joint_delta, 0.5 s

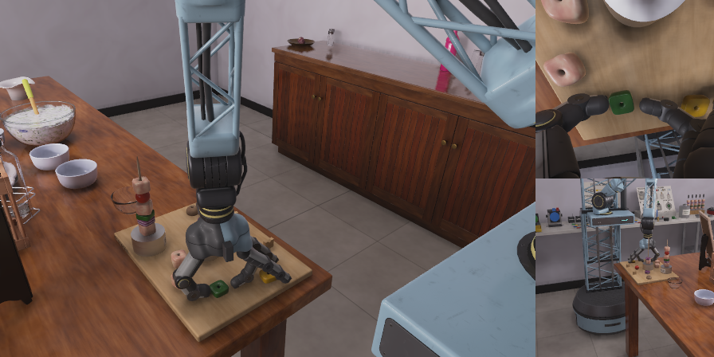R joints -49 47 -28 124 57 23 77, 527 221 19, 0 -1 -100, -22 -98 1, 41, tips 0 -34 157, 30 124 157, 0 30 160, -30 124 157. Torso joints 507. Camera 0 510 594, 70 -53 -48, -59 -81 2

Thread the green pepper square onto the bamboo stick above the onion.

R500500500500500500501487t500505499i500496504m500491498r500496504
